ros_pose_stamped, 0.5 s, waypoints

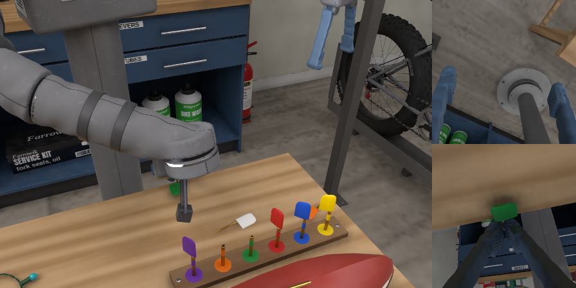R 468 -28 17, -64 23 -73, -34 -94 0, 2. L 506 379 194, 0 0 -100, 15 -99 0, 124. Camera 1018 -319 532, -66 48 -58, 59 81 0
right_pose: {position: {x: 0.4680, y: -0.0276, z: 0.0166}, orientation: {x: -0.916, y: 0.160, z: 0.363, w: 0.064}}
right_gripper: {position: 0.0015}
left_pose: {position: {x: 0.5063, y: 0.3794, z: 0.1942}, orientation: {x: -0.997, y: -0.077, z: -0.002, w: 0.000}}
left_gripper: {position: 0.1240}

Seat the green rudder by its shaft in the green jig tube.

right_pose: {position: {x: 0.5514, y: -0.0320, z: 0.0576}, orientation: {x: -0.981, y: 0.153, z: 0.116, w: 0.027}}
right_gripper: {position: 0.0000}
left_pose: {position: {x: 0.5063, y: 0.3795, z: 0.1941}, orientation: {x: -0.997, y: -0.077, z: -0.002, w: 0.000}}
